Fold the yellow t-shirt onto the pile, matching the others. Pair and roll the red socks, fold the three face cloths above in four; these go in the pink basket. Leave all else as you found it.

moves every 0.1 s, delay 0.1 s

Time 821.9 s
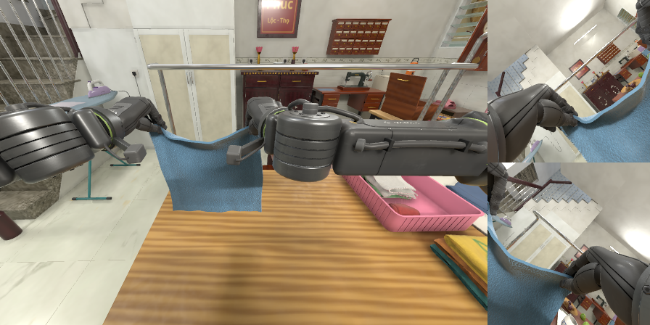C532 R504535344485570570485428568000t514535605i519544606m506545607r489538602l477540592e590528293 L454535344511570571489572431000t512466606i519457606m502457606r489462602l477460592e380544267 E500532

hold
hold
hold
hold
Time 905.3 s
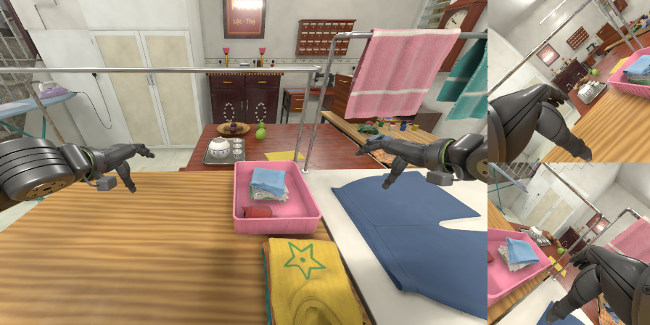C532 R580561343487591540472458586081t513490603i518589604m503590606r490590602l477588586e629552243 L435563343508590543484544412080t513511603i518411604m503411605r490410602l477412586e373553254 E500532

hold
hold
hold
hold
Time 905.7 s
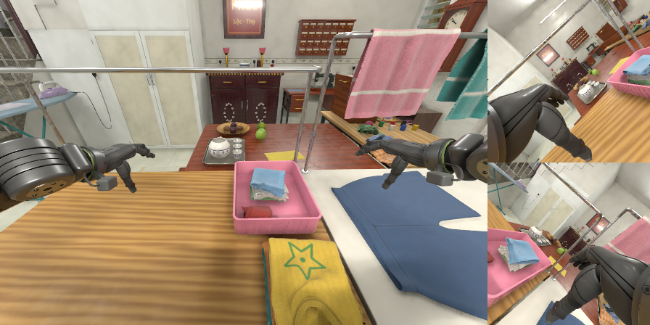C532 R580561343487591540472458586081t513490603i518589604m503590606r490590602l477588586e629552243 L435563343508590543484544412080t513511603i518411604m503411605r490410602l477412586e373553254 E500532

hold
hold
hold
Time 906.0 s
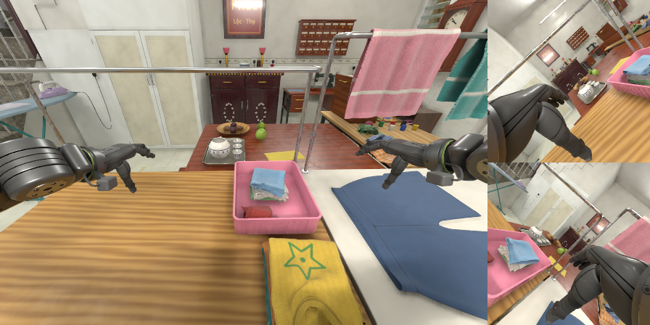C532 R580561343487591540472458586081t513490603i518589604m503590606r490590602l477588586e629552243 L435563343508590543484544412080t513511603i518411604m503411605r490410602l477412586e373553254 E500532

hold
hold
hold
hold
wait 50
done
